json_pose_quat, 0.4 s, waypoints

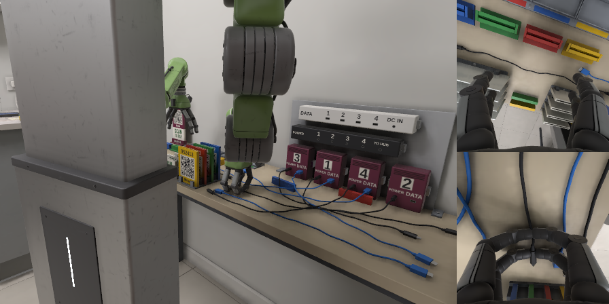R 370 -37 -2, 0 2 -100, -99 13 1, 0, tips 18 -5 129, 18 4 130, -18 10 129, -18 -11 129. L 559 342 143, 2 1 -100, 1 -100 -1, 126, tips 18 74 147, 18 -74 147, -18 -74 147, -18 74 147. Base. Camera -404 -408 367, 85 45 -26, 47 -88 2
{"right": {"position": [0.370, -0.037, -0.002], "rotation": [0.006, -0.660, 0.751, 0.010], "gripper": 0.000, "thumb": [0.018, -0.005, 0.129], "index": [0.018, 0.004, 0.130], "middle": [-0.018, 0.010, 0.129], "ring": [-0.018, -0.011, 0.129]}, "left": {"position": [0.559, 0.342, 0.143], "rotation": [0.005, -1.000, -0.006, -0.011], "gripper": 0.126, "thumb": [0.018, 0.074, 0.147], "index": [0.018, -0.074, 0.147], "middle": [-0.018, -0.074, 0.147], "ring": [-0.018, 0.074, 0.147]}, "base": [0.000, 0.000, 0.000]}

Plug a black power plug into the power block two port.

{"right": {"position": [0.377, -0.053, 0.042], "rotation": [0.006, -0.617, 0.787, 0.009], "thumb": [0.018, 0.013, 0.114], "index": [0.018, -0.024, 0.103], "middle": [-0.018, -0.019, 0.105], "ring": [-0.018, 0.018, 0.105]}}
